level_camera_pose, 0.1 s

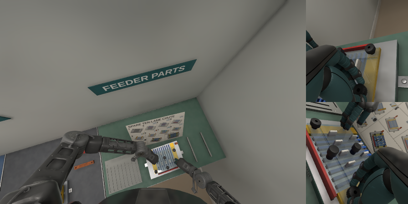R 200 932 -144, 0 100 0, -79 0 61, 16, tips 15 30 124, 24 62 125, 6 61 126, -10 43 55. L -7 932 -105, 0 100 0, -80 0 60, 16, tips 16 -31 124, 24 -62 126, 7 -62 125, -10 -43 56. Base. Head 0 69. Camera 993, 0 93 36, 100 0 0
R550733214500600500421500561016t500500500i500500500m500500500r500500500 L498733224500600500420500560016t500500500i500500500m500500500r500500500 B500500500 E500500

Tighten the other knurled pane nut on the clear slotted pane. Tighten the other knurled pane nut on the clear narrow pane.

R550733214500600500421500561001t501512497i499495499m500493497 L499733223500600500420500560001t499489497i499505499m500505498 E500499
